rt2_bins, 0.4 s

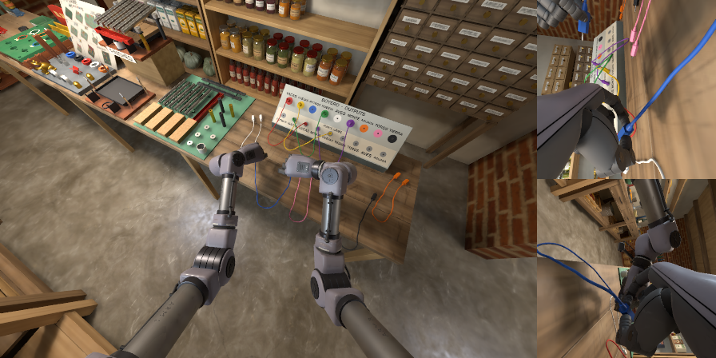R 586 -77 934, 64 21 -74, -8 98 21, 2, tips 16 33 108, 22 57 110, 5 45 63, -12 43 55, -28 40 51. L 700 54 866, 74 -2 -68, -10 98 -14, 1, tips 14 -34 108, 22 -57 109, 5 -44 67, -11 -40 59, -27 -38 55. Base. Head 0 63. Camera 223 0 1538, 45 0 -89, 0 -100 0

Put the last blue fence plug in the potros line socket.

0 132 144 148 149 175 107 255 128 128 128 128 128 128 128 128 128 128 128 128 128 128 128 95 151 160 107 169 132 255 129 123 125 128 133 123 128 128 126 128 127 127 128 127 126 128 128 128 128 128
